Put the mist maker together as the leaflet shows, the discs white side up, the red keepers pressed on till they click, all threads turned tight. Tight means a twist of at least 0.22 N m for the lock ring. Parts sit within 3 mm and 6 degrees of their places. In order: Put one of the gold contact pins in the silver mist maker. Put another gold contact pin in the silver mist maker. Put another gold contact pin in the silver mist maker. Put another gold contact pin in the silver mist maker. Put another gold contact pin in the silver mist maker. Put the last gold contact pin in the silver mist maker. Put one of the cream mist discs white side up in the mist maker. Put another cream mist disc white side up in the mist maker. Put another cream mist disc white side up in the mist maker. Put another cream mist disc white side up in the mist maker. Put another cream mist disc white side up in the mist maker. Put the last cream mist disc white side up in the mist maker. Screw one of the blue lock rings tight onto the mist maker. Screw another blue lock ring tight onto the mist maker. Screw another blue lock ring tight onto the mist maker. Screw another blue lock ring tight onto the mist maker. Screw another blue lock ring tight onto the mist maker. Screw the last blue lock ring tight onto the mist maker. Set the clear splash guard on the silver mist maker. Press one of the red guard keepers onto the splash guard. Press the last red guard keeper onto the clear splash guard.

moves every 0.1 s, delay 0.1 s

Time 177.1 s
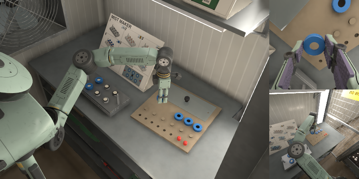C546 R534740477500600500521500402042e448695486

R455492521500447500500e456497514
R454496522500447500500e454499512
R454498522499448501500e455503511
R453499522499447501500e454499506
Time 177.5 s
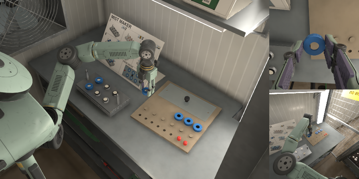C546 R516737485501600501581500442042e429693491

R453500522499447501500e454502505
R453500522500447501500e455502502
R454500522500448501500e455498498
R453501522500447501500e455500496
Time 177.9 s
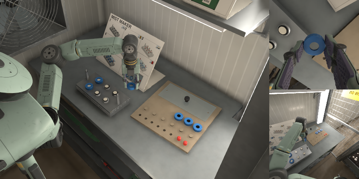C546 R497737494500600500599499513042e410694493

R454501521500448500500e457503495
R452504523500448500500e455502492
R454508522499454501500
R459516519499467501500
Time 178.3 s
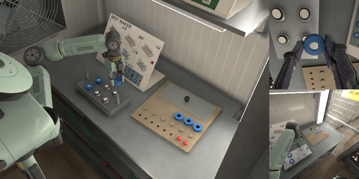C546 R477738503501600501565499576042e391694491

R468524515500482500500
R481525509500493500500
R492520503
R499511500
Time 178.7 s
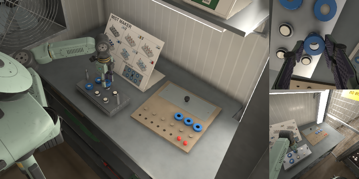C546 R466747508500600500545500589042e379696487

hold
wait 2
R500501500
R500502500
R500504500
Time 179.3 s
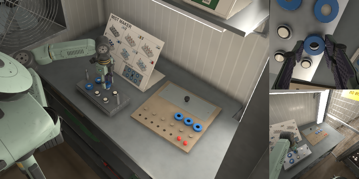C546 R466749508500600500545500589042e378697488

R500505500
R500506500
R500506500
R500504500
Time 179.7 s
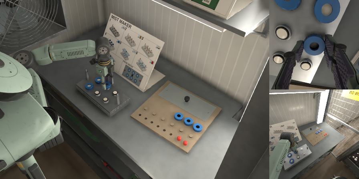C546 R466751508500600500545500589042e378698488

R500502500
hold
hold
R500501500501508500500
R500501500501518500500
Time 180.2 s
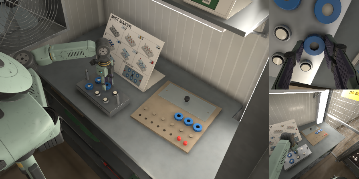C546 R466751508500600500546500589042e378698488

R500501500501534500500
R500501500500548500500e501520508
R500501500500556500500
R501501500500558500500
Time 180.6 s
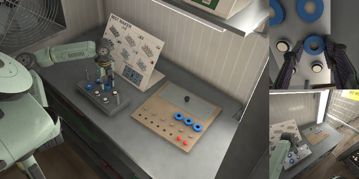C546 R466751508500600500584500554042e378703490

R501501500500558500500
R501501500500559499500e500504501
R501501500500558500500
R501501500500558500500e498495498
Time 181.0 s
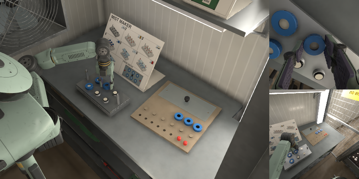C546 R466751508500600500597500476042e379708492

R501501500500557500500
R501501500500557500500e500503501
R501501500499558500500e500500500
R501501500500558500500
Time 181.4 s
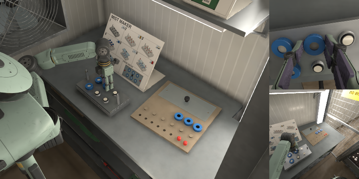C546 R466751508500600500551500414042e379709492

R501501500500558500500e500496499
R501501500500557500500
R501500500500557500500e500503501
R501500500500557500500e500498499
